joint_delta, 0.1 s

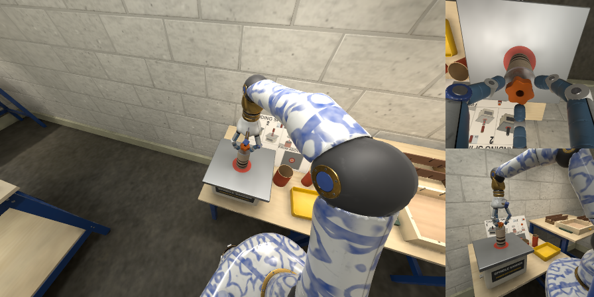R joints -46 24 6 82 -2 74 -34, 374 379 335, 0 0 -100, 7 100 0, 48, tips 0 -32 146, 28 16 147, -28 16 147. Torso joints 511. Base. Camera -1 199 810, 49 40 -78, 63 -78 0

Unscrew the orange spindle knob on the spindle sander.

R468499456501519498751499t500500500i500500500m500500500
